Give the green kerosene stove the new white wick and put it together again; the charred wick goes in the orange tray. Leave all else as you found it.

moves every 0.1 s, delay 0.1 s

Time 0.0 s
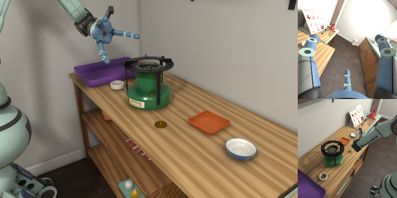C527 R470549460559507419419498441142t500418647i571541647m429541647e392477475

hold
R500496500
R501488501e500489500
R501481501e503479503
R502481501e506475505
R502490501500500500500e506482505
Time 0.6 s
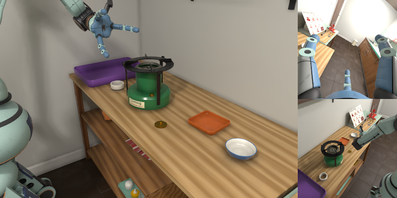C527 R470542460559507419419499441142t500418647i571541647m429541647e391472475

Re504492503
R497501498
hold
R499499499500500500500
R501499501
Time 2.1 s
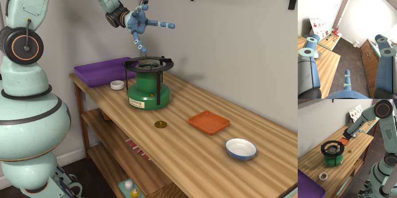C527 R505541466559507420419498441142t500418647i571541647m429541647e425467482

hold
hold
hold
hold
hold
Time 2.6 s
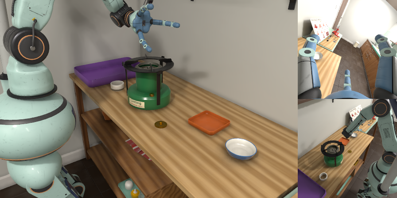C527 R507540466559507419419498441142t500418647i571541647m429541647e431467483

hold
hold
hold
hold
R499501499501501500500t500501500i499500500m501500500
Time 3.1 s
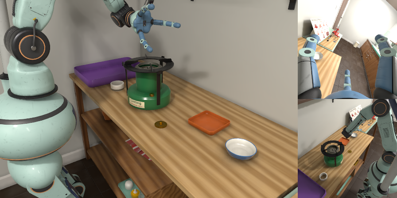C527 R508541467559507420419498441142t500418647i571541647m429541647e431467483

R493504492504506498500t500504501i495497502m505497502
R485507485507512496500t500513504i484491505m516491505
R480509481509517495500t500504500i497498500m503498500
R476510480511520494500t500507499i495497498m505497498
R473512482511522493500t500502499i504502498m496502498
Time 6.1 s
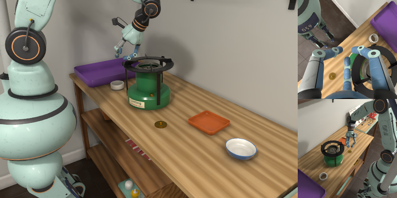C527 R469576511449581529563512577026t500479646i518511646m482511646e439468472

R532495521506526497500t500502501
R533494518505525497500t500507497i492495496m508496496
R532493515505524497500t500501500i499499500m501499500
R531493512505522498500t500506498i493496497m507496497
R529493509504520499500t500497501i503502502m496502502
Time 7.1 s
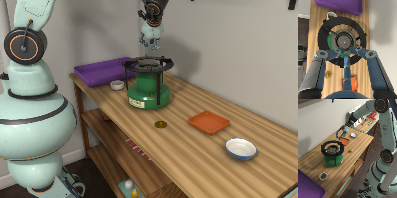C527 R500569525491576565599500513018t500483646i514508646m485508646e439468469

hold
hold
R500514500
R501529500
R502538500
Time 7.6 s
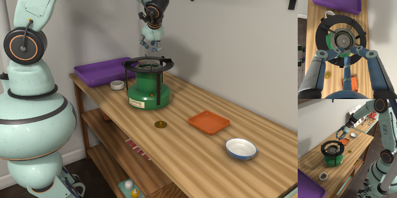C527 R501573525492576565599500512019t500483646i515509646m484509646e441469469

R502539499500499500500
R501533499
R501525499t500504500i496498500m504498500
R500520499
R500516500t500504500i496498500m504498500
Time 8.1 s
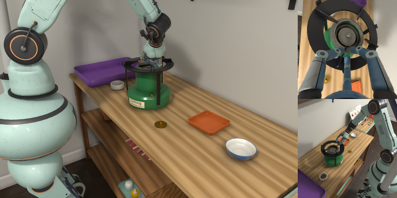C527 R502590525491575565599500513016t500484646i514508646m486508647e452476471

R500510500t500499500i496498500m504498500
R500506500t500499500i496498500m504498500
R500505500i496498500m502497501
R500505501i496497500m501497501
Ri496497500m501497501
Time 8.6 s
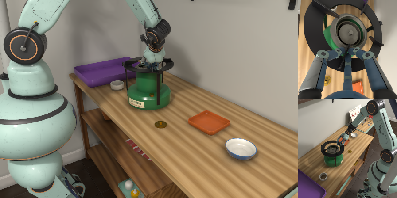C527 R502594524492576565599500513006t500484646i509505647m496505645e455479472

Ri494497499m500497501
Rt500506498i490496495m504496497
Rt500517491i477489483m516488486
Rt500526484i467483470m527483473
Rt500526483i465483467m528483471
Rt500526483m528483472
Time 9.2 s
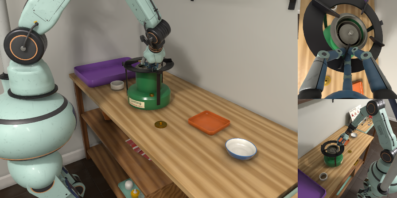C527 R502595525492576565599500513000t500488645i508502647m499502644e455479472

Ri465483468
R500500501501500500500
R500495500504500496500
R500489500508500493500
R499483499508500493500t500523486i468484472m525484476
R499481499506500494500t500525483i466483468m528483472
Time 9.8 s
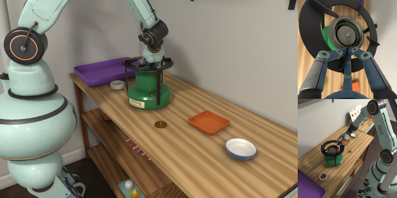C527 R502592525497572570599492513000t500488645i508502647m499502644e454478471

R500480500
R499482500
R500489499
hold
R500499500
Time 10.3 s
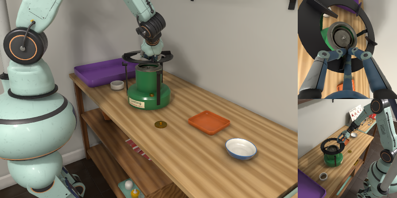C527 R502584525500569572598487512000t500488645i508502647m499502644e448473469

Rt500525484m528482471
hold
hold
R502499483502504500500
R504498465502509500500
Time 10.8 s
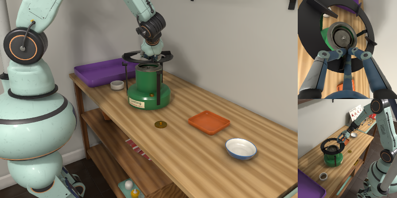C527 R502584524500569572599487512000t500488645i508502647m499502644e448473469

R504497452502512500500
R504497447501514500500
R505497447501514500500
R505497447501514499500
R505497447501515499500
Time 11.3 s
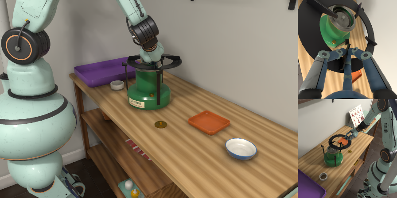C527 R505583498518568571598487487000t500488645i508502647m499502644e444470459

R504497447501515500500
R505497447501514500500
R505497447501514500500
R505497446501515499500
R505497446501515499500
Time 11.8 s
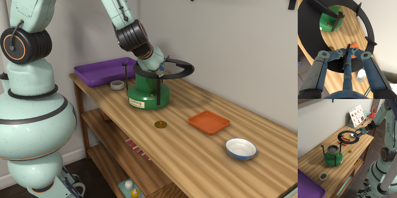C527 R509581468538567564591486461000t500488645i508502647m499502644e440468448

R505498447501514499500
R506499447501514499500
R506505447501515500500
R505513450501514500500
R504524456500512499500
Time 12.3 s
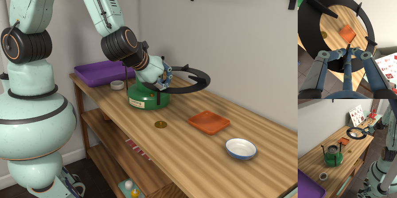C527 R512582439554566552577486438000t500488645i508502647m499502644e439469437

R504534462500511499500
R503543473501508499500
R502549482501505499500
R501551491500503500500
R500552497500502500500
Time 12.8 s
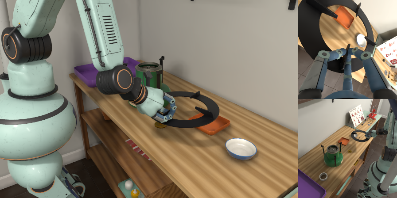C527 R514604423562565544567486427000t500488645i508502647m499502644e451481421

R500553500
R500554500
R500553500m528482470
R499549501
R499541501
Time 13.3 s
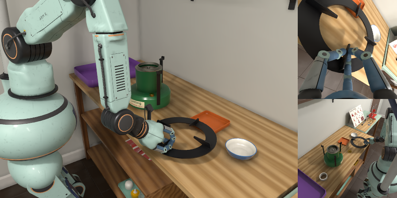C527 R515633422562565544566486427000t500488645i508502647m499502644e465504411

R499531500
R499521500
R499513500
R500508501
R500504500
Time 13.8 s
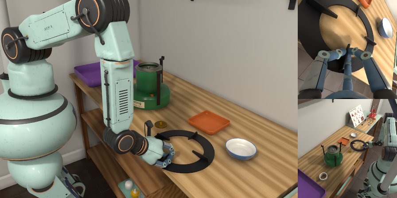C527 R514646423562565543566486426000t500488645i508502647m499502644e471519407

R500503500
hold
Rm527481471
hold
R500503501500500499500t500519489i472486478m522485480
R500502501t500507497i489495494m508494494
R500500500t500499500i501500500m499501500
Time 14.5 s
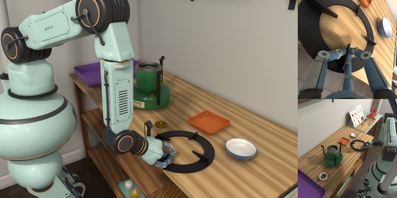C527 R514647423563565542566484426000t500488645i508502647m499503644e471520407

R500499500t500497500i502501500m497501500
R500498501t500495499i503502499m496502499
R500497501t500492500i506505499m486506501
R500496500t500493501i506505499m484507502
Rt500499502m483507503
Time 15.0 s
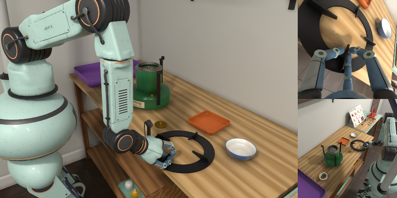C527 R514645423563565543566485426013t500480645i514507647m493506643e471519407

Rt500502501i502502500m484505503
Rm486504503
Rm486503503
Rm486502504
Rm486502504
R500500500t500493500i506504500m479506504
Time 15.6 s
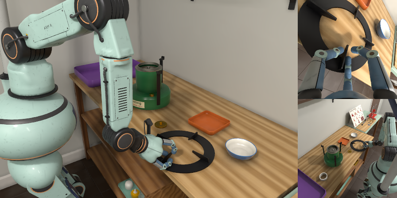C527 R514644423563565543566484427021t500481646i517509647m486511645e470518407

R500486500m477506503
R500469500t500494500m478506503
R500456500m492502501
R499449500m508499499
R500447500m512497499
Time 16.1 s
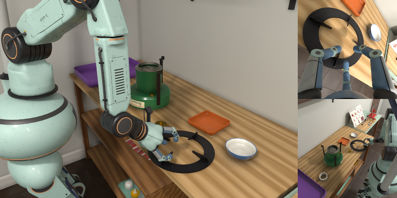C527 R514630423563565543566484426045t500474646i523513647m464516648e466506410

R500447500m511497499
R500446500m506498499
R500447501
R500448506501500501500
R500449511501500502500t500494500i505503500m495503500
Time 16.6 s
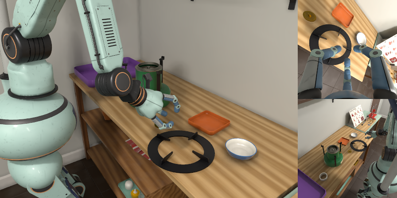C527 R514600423563565542566485426037t500474646i523513647m477513647e452482421

R498451520501501503500t500482500i516509500m485509500
R497456528501503504500t500471500i525515500m475514500
R496464536501504504500t500465500i531518500m469518500
R495472543502504505500t500463500i534519500m466519500
R495481548502504506500t500473500i526515499m475515499
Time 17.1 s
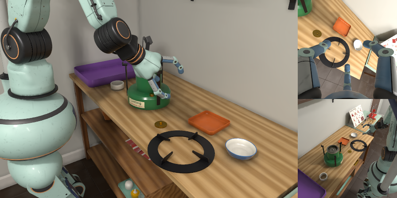C527 R512577438561569540562490422103t500439647i551529648m449529648e433465440

R495487552502505507500t500486499
R494491553502505507500t500495499m495503499
R493493553502505507500
R493494553503505507500
R494495552503505507500
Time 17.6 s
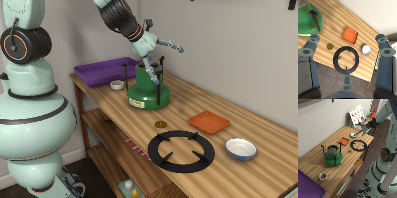C527 R509571466555575536555500416142t500418646i572541647m429541647e419459455

R494495553502505507500
R494494553502505507500
R494494552503505507500
R494494552503505507500
R494494552503506507500
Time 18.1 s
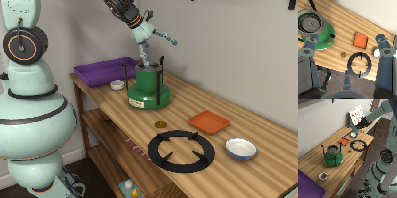C527 R505568495548581534545510411142t500418646i572541647m429541647e413458461

R494494551503506507500
R494494551502505507500
R494494552502505507500
R494495553503506507500
R494498553503506508500
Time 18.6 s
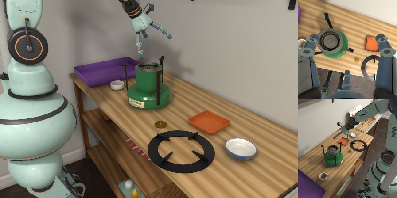C527 R501566523541585532534518408142t500418646i572541647m429541647e416459467

R494510549502505507500
R495523541502504506500
R497530526502503504500
R498530511
R499519502
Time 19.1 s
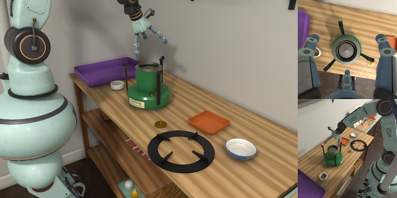C527 R498575544535589531525523406142t500418646i572541647m429541647e425464479

R500507500
hold
hold
R500507500495500505500
R500515500491500510500
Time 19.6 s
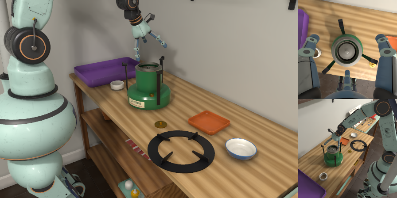C527 R498579544534589531525523406142t500418646i572541647m429541647e428465481

R501518501489499512500
R501518500489499513500
R501518500489499513500
R501518500489499512500
R501521500490500511500
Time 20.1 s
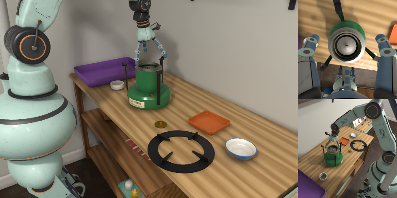C527 R498589543512599511523508403142t500418646i572541647m429541647e437473490

R500525501491500510500
R500529501494500506500
R500529500498500502500
R500524499
R500517500
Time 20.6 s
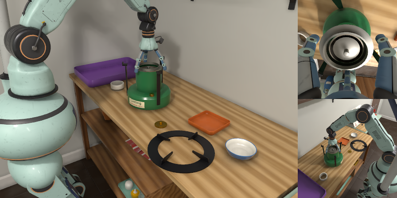C527 R498603543500600500522500402142t500418646i572541647m429541647e447484498

R500509500
R500503500
hold
Rt500501500i494497500m505497500
Ri489494500m511494500
Ri490494500
Ri491495499m509495499
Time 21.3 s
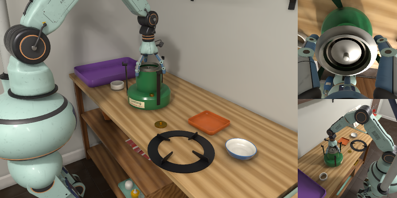C527 R498606543500600500522500403140t500418646i565538647m434538647e448486500

Rt500503501i501500500m501500500
Rt500516504i485491503m516491503
Rt500530506i467481502m533481502
Rt500538505i454473497m546472497
Rt500535504i454473496
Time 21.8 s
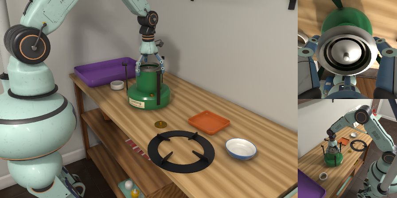C527 R498606543500600500522500403129t500423647i561536647m439536647e448486500

Rt500533504m546472496
Rt500532504
Rt500531504m545472497
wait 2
R500491499i455473496m547472496
R500480499
R500470499500500500500m546473496
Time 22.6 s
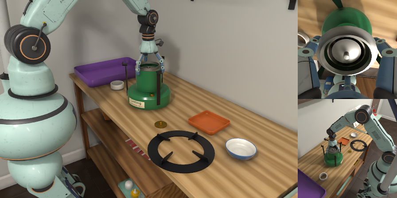C527 R498604543500600500522500403128t500425648i560537647m439537647e448486499

R500463500
R500453501
R500446500
R501443499
R505446498500501500500
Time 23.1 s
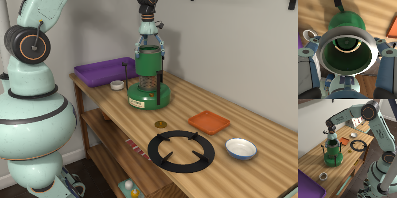C527 R498580543500600500522500403128t500425648i560537647m439537647e441477493

R521462494500504500500
R537480489499507500500
R548498486499509501500
R552509485500510500500t500530503i454473496m547474496
R551515484500510499500
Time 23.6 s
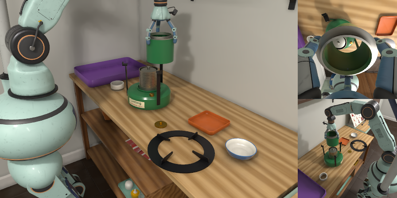C527 R515567538499600500512500401128t500426648i560537647m439537647e445478490

R550517484500509499500
R548522485500509499500
R545528486500509499500
R537534489500507499500
R529538492500505499500
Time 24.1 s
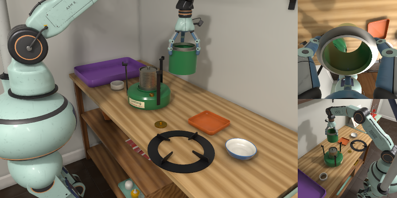C527 R541580531499600500494500400128t500427647i560537647m439538647e464497492

R521540494501504499500
R515543496501503499500t500528504i453474496
R510544497
R505544499500501500500
R502545500
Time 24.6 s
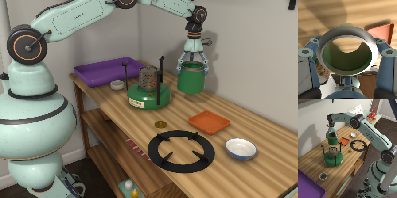C527 R550603528500600500489500401128t500426648i560538647m439538647e474514492

R501544501m548474496
R500538500
R499530500
R499520500
R500512500
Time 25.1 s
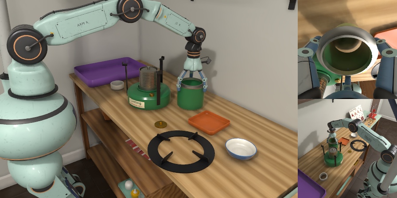C527 R550624528499600500488500401128t500426648i560538647m439538647e478526494

R500505500t500528504i452475496m548475496
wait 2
R499502500t500521503i463481500m537481500
Rt500507501i487493502m513494502
Rt500499500i501500500m499500500
Rt500497500i502502500m497501500
Rt500496501i503502501m496502501
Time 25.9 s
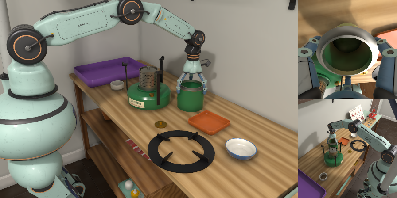C527 R550626528500600500488500401133t500424647i562539646m438539646e478528494

Rt500495500i508503500m491503500
Rt500496500i509502500m493502500
Rt500497500i507501500m496500500
Ri501499500
hold
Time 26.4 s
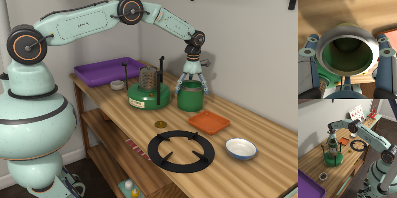C527 R550626528500600500488500401142t500416647i574543646m429542646e478528494

hold
Rt500501500
Rt500502500
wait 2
R500484500
R500467500
R499455500
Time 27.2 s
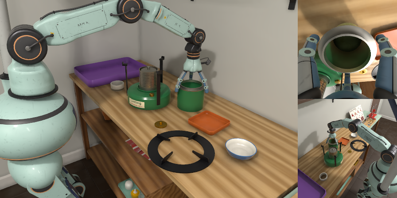C527 R550621528500600500488500401142t500418647i571541646m429541647e478527494

R496452501500499499500t500506500i494496500m505497500
R488451503501498498500t500512500i489493500m510494500
R479454506503496496500t500511500i490494500m510494500
R469464509504494494500t500509500i495497500m508495500
R460473512505493492500t500505500i496498500m503498500
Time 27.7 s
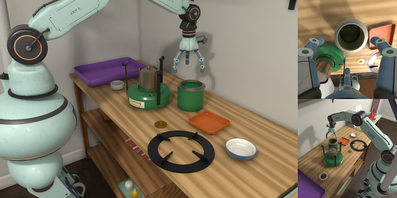C527 R544597530505600504493504400124t500430647i561535647m439535647e470505492

R453482514506492491500t500500501i498499500m500499500
R451489514506492491500t500503501i487493501m511494501
R451493514506492491500t500500499i498499500m502499499
R451494514506491490500t500507500i490494501m510495501
R451494514506491490500t500500499i505502499m496502499
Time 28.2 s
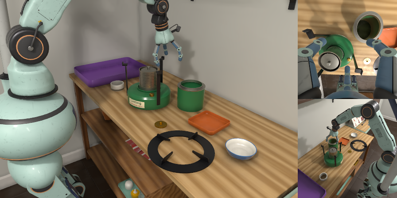C527 R519589538522596517509515402110t500434647i553531647m446531647e448479488

R454494514506492491500
R462496511505493493500
R472497508504495495500
R486498504i501501500
R496500502501499500500
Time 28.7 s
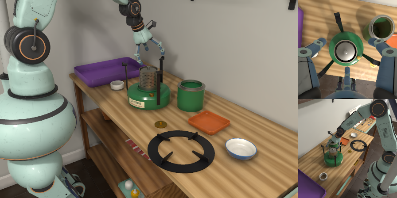C527 R498586543533590529524522405115t500434647i557532646m443532647e432469485

hold
hold
R500507500495500506500
R501514501490500511500
R503516502488499513500
